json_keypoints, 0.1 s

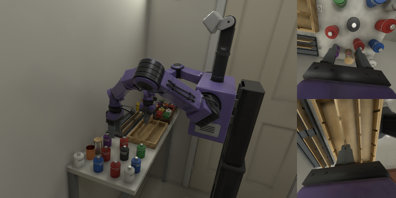R 418 -61 78, 0 0 -100, -100 -2 0, 3. L 488 219 123, 0 0 -100, 0 100 0, 57. Base. Camera 38 1038 677, 31 -88 -36, -93 -36 9
{"right": {"points": [418.2, -60.8, 198.1, 429.6, -60.9, 78.1, 406.9, -61.5, 78.1]}, "left": {"points": [487.5, 219.1, 243.5, 487.5, 257.6, 123.5, 487.5, 180.6, 123.5]}, "base": [0.0, 0.0, 0.000]}

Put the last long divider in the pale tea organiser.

{"right": {"points": [418.3, -61.7, 189.9, 428.3, -61.9, 69.9, 408.3, -62.4, 69.9]}, "left": {"points": [487.6, 219.1, 243.4, 487.6, 257.6, 123.4, 487.7, 180.6, 123.4]}}
